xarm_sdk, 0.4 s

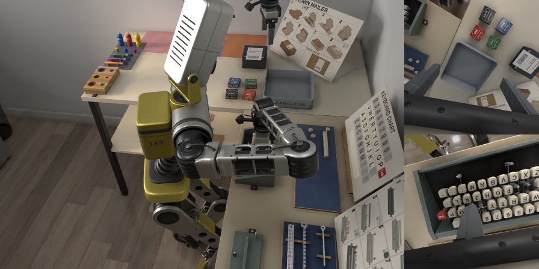R 294 -25 73, 1 0 -100, 27 96 0, 0. L 388 392 316, 0 0 -100, 0 100 0, 110. Base. Camera 73 -932 1051, 1 73 -69, 99 -7 -7
right.set_servo_cartesian([294.1, -25.1, 73.4, 179.8, 0.4, 164.2])
right.set_gripper_position(0)
left.set_servo_cartesian([387.5, 392.1, 316.0, -180.0, 0.0, -180.0])
left.set_gripper_position(850)
base.move(0.0, 0.0, 0.0)

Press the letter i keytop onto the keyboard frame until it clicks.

right.set_servo_cartesian([293.8, -25.2, 57.9, 179.8, 0.2, 164.2])
left.set_servo_cartesian([387.6, 392.0, 315.9, -180.0, 0.0, -179.9])
base.move(-0.1, 0.0, 0.0)
